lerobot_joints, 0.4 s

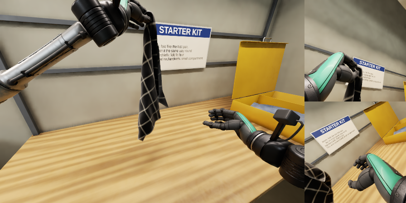R joints 95 84 -94 135 -5 -35 166, 538 -174 1095, 58 78 -22, 81 -56 17, 50, tips 14 14 124, 21 79 125, 4 79 125, -13 80 121, -28 82 109. L joints 108 40 -62 105 15 -57 113, 603 62 1428, 80 -59 -13, -50 -51 -70, 0, tips 15 -42 123, 21 -57 125, 4 -57 125, -13 -53 121, -28 -55 109. Torso joints 226. Base. Head 5 14. Camera 161 8 1313, 92 8 -38, 9 -100 -1
{"right_j1.pos": 94.9, "right_j2.pos": 83.8, "right_j3.pos": -93.6, "right_j4.pos": 134.9, "right_j5.pos": -4.6, "right_j6.pos": -34.5, "right_j7.pos": 166.2, "right_grip.pos": 52, "right_thumb_x.pos": 14.5, "right_thumb_y.pos": 14.2, "right_thumb_z.pos": 124.4, "right_index_x.pos": 21.1, "right_index_y.pos": 79.3, "right_index_z.pos": 125.5, "right_middle_x.pos": 3.7, "right_middle_y.pos": 79.2, "right_middle_z.pos": 125.3, "right_ring_x.pos": -12.9, "right_ring_y.pos": 79.8, "right_ring_z.pos": 121.4, "right_little_x.pos": -27.8, "right_little_y.pos": 81.8, "right_little_z.pos": 109.4, "left_j1.pos": 108.4, "left_j2.pos": 39.9, "left_j3.pos": -62.3, "left_j4.pos": 104.8, "left_j5.pos": 14.9, "left_j6.pos": -57.1, "left_j7.pos": 113.1, "left_grip.pos": 0, "left_thumb_x.pos": 15.3, "left_thumb_y.pos": -41.9, "left_thumb_z.pos": 122.8, "left_index_x.pos": 20.8, "left_index_y.pos": -56.8, "left_index_z.pos": 124.6, "left_middle_x.pos": 4.2, "left_middle_y.pos": -57.1, "left_middle_z.pos": 124.6, "left_ring_x.pos": -12.7, "left_ring_y.pos": -53.0, "left_ring_z.pos": 121.4, "left_little_x.pos": -27.7, "left_little_y.pos": -55.0, "left_little_z.pos": 109.2, "t1.pos": 225.6, "forward.pos": 0.0, "left.pos": 0.0, "turn_left.pos": 0.0, "pan.pos": 5.0, "tilt.pos": 14.1}

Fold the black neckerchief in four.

{"right_j1.pos": 72.4, "right_j2.pos": 80.9, "right_j3.pos": -72.0, "right_j4.pos": 137.2, "right_j5.pos": -7.7, "right_j6.pos": -40.6, "right_j7.pos": 173.0, "right_grip.pos": 52, "right_thumb_x.pos": 14.5, "right_thumb_y.pos": 14.0, "right_thumb_z.pos": 124.4, "right_index_x.pos": 21.1, "right_index_y.pos": 79.4, "right_index_z.pos": 125.5, "right_middle_x.pos": 3.7, "right_middle_y.pos": 79.2, "right_middle_z.pos": 125.3, "right_ring_x.pos": -12.8, "right_ring_y.pos": 79.9, "right_ring_z.pos": 121.3, "right_little_x.pos": -27.8, "right_little_y.pos": 82.0, "right_little_z.pos": 109.3, "left_j1.pos": 108.3, "left_j2.pos": 39.2, "left_j3.pos": -62.4, "left_j4.pos": 103.1, "left_j5.pos": 14.5, "left_j6.pos": -56.0, "left_j7.pos": 112.9, "left_grip.pos": 0, "left_thumb_x.pos": 15.5, "left_thumb_y.pos": -45.7, "left_thumb_z.pos": 121.6, "left_index_x.pos": 20.6, "left_index_y.pos": -53.8, "left_index_z.pos": 123.6, "left_middle_x.pos": 4.3, "left_middle_y.pos": -57.2, "left_middle_z.pos": 124.6, "left_ring_x.pos": -12.7, "left_ring_y.pos": -53.0, "left_ring_z.pos": 121.4, "left_little_x.pos": -27.7, "left_little_y.pos": -54.9, "left_little_z.pos": 109.2, "t1.pos": 225.2, "forward.pos": 0.0, "left.pos": 0.1, "turn_left.pos": 0.0, "pan.pos": 5.0, "tilt.pos": 14.1}
